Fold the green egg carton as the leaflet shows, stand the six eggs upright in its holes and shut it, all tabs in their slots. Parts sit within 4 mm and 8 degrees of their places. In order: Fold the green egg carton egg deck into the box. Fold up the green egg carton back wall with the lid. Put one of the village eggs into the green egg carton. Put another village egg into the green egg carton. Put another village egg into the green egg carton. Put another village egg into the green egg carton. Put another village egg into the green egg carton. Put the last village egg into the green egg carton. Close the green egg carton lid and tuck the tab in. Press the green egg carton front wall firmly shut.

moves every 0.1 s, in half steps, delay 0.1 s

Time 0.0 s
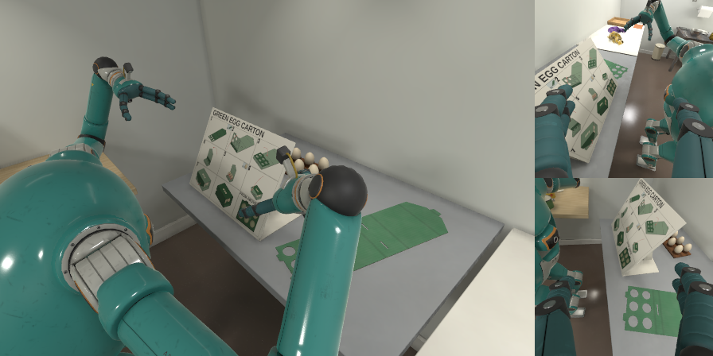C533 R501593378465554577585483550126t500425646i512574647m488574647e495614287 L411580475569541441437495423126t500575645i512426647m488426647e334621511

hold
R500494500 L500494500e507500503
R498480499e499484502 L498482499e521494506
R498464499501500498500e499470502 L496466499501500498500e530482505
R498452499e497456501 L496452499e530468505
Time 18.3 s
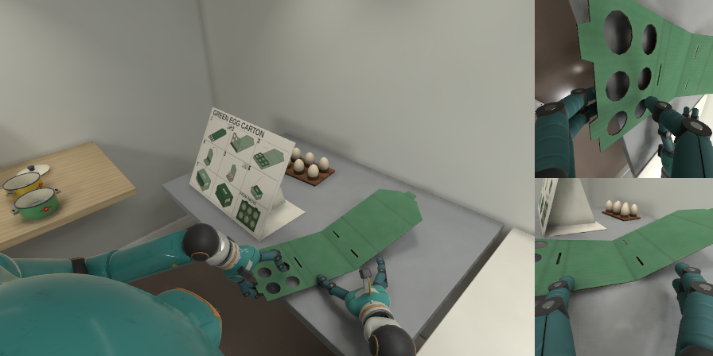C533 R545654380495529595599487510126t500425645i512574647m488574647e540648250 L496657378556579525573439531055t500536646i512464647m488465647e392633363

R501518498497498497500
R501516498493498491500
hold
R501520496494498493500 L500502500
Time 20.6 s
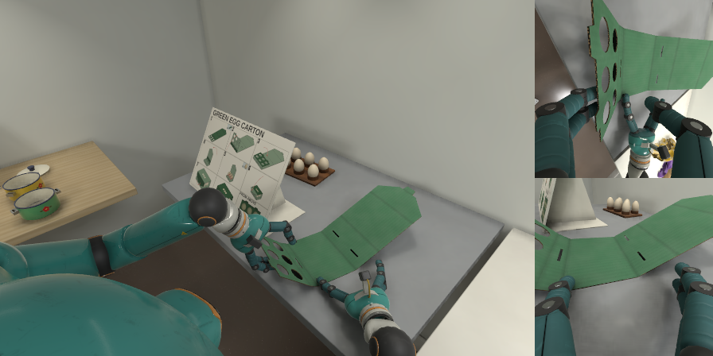C533 R544656380494530595599487511126t500425645i512574647m488574647e540648250 L503635381556579525572438532055t500536646i512464647m488464647e405624372

L556462526
Rt500497499 L558470527
L560478527
Rt500497498 L562488528
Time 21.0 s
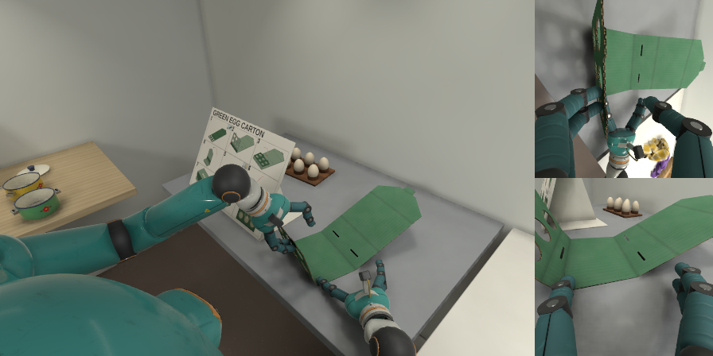C533 R545656380494530595599487511126t500425646i512574647m488574647e540648250 L515627386556579525572439532055t500536646i512464647m488464647e417616375

L564498529i500501500m500501500
L561510530
L560522529500500500500
L555532525499500502500
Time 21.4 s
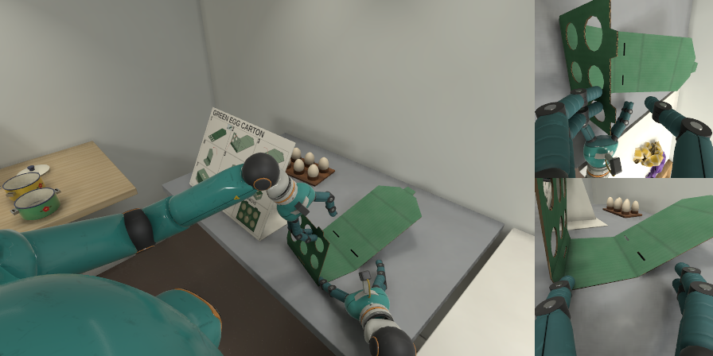C533 R545656380494530595599487511126t500425646i512574647m488574647e540648250 L529626392556579525573439532055t500536646i512464647m488464647e429610375

L549542523499500502500e541496482
L542552520499500504500i500501500e538500480
L534558517498500506500m500502500e535500481
L524560511498500506500
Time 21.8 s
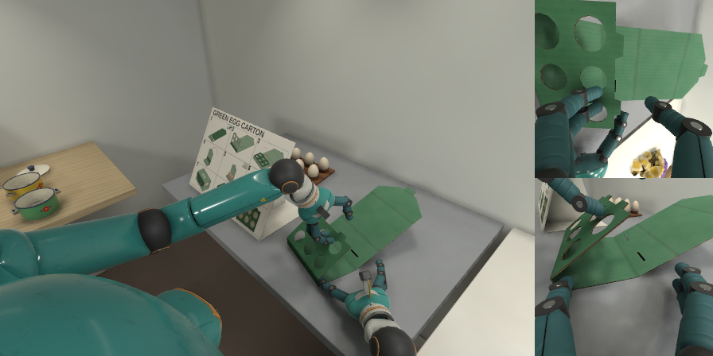C533 R545656380494530595599487511126t500425645i512574647m488574647e541648250 L540635397554581523574441532055t500536646i512465647m488464647e438608372

L509556505497500507500m500501500
L487536495496500509500i500499500
L461500483496498509500
L450486479495498513500m500498500
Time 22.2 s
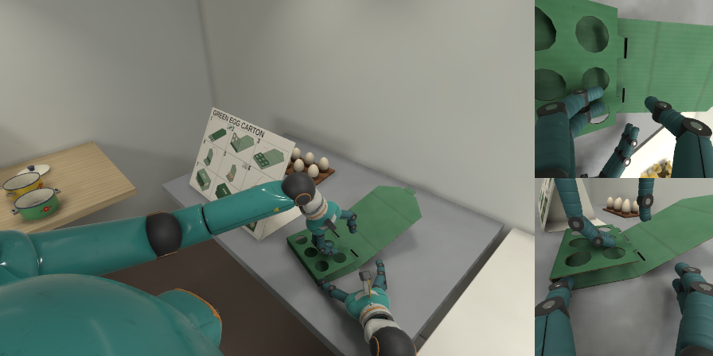C533 R545656380494530595599487511126t500425645i512574647m488574647e540648250 L543646398549584521577446533053t500536646i512466647m488467646e442609369

L450498479489500524500
L454510480484500530500m500498500
R501518496 L458512482485500535500
L467512485485500535500
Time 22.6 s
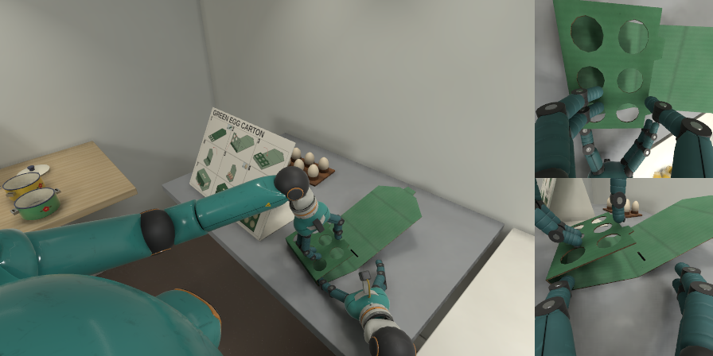C533 R545656380494530595598486511126t500425645i512574647m488574647e540648250 L531646393535593515585462537054t500536646i512465646m488466646e439608371

L483512494485500535500
L496514500485500533500
L503514503487500529500
L503512503487498527500t500496499
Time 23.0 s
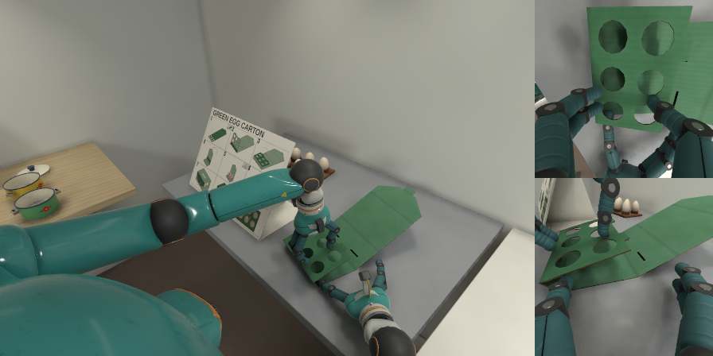C533 R545656380494530595598486511126t500425645i512574647m488574647e540648250 L526648391513599506591486539058t500539646i512464647m488465646e448600369

L502508501494498517500
Rt500498499 Lt500495499
Lt500494500
hold
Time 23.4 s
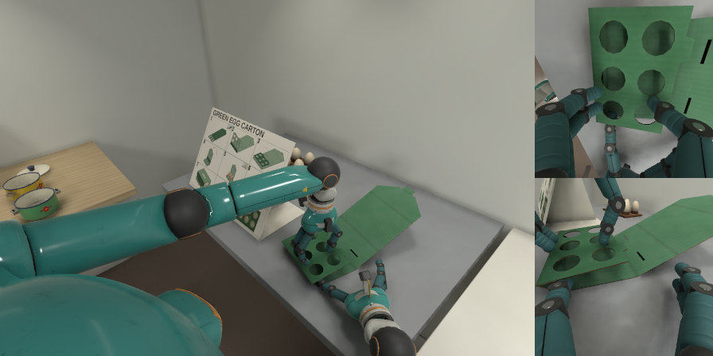C533 R545656380494530595599487511126t500424645i512574647m488574647e540648250 L526650391497600499591503540058t500539645i512464647m488465646e458592364

Lt500494500
hold
Lt500494499
Rt500499500
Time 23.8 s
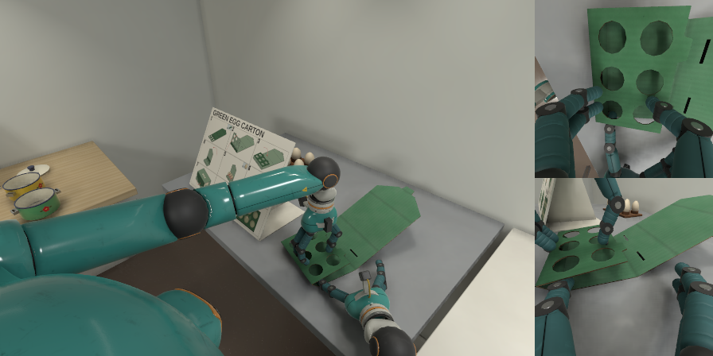C533 R545656380494531595598487511126t500424645i512574647m488574647e540648250 L526650391497600499591503540056t500538646i512464647m488465646e458592364

hold
hold
hold
Li500499500m500499500
